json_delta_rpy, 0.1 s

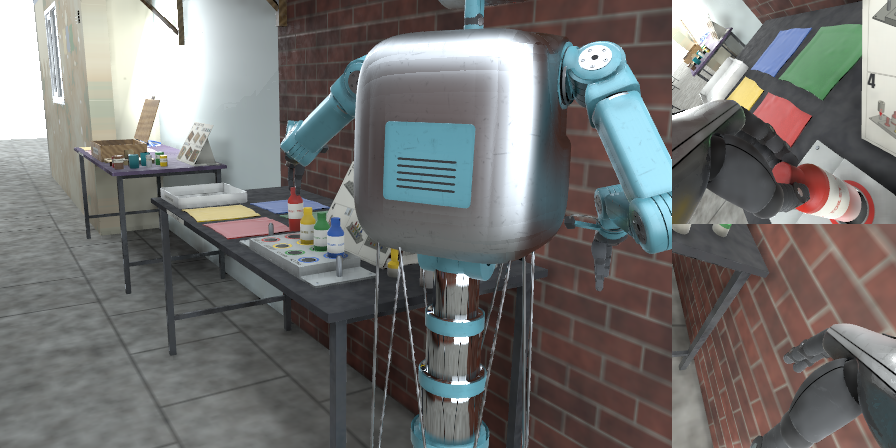R 250 -240 105, 0 0 -100, 98 18 0, 96, tips 15 -12 123, 21 106 124, 4 106 125. L 399 734 192, 0 0 -100, -66 -75 0, 19, tips 16 -29 124, 21 -61 125, 4 -64 126. Base. Camera -1187 -489 532, 81 54 -22, 56 -83 0

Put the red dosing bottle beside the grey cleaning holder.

{"right": {"position": {"x": 0.0, "y": 0.0, "z": -0.8}}, "left": {"position": {"x": -0.3, "y": -0.2, "z": -0.5}, "grip": 0.04}}
